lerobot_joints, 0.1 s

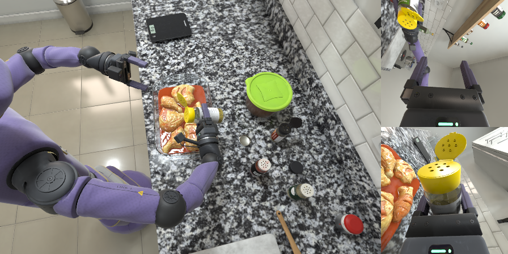R joints 77 69 -112 72 -139 -55 -31, 442 -276 191, 72 70 3, 19 -24 95, 53. L joints 69 29 -67 105 104 -17 80, 378 -111 328, 21 -98 0, 33 7 94, 68. Torso joints 483. Camera 141 -431 828, 34 22 -92, 57 -82 1
{"right_j1.pos": 76.7, "right_j2.pos": 69.4, "right_j3.pos": -112.1, "right_j4.pos": 72.2, "right_j5.pos": -139.1, "right_j6.pos": -54.9, "right_j7.pos": -30.7, "right_grip.pos": 78, "left_j1.pos": 69.3, "left_j2.pos": 29.2, "left_j3.pos": -67.3, "left_j4.pos": 104.8, "left_j5.pos": 103.8, "left_j6.pos": -17.1, "left_j7.pos": 80.1, "left_grip.pos": 100, "t1.pos": 483.0}

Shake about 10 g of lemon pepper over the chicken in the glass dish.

{"right_j1.pos": 77.1, "right_j2.pos": 68.7, "right_j3.pos": -108.5, "right_j4.pos": 71.7, "right_j5.pos": -144.3, "right_j6.pos": -52.8, "right_j7.pos": -50.0, "right_grip.pos": 64, "left_j1.pos": 69.3, "left_j2.pos": 29.2, "left_j3.pos": -67.3, "left_j4.pos": 104.9, "left_j5.pos": 103.8, "left_j6.pos": -17.1, "left_j7.pos": 80.2, "left_grip.pos": 100, "t1.pos": 483.0}
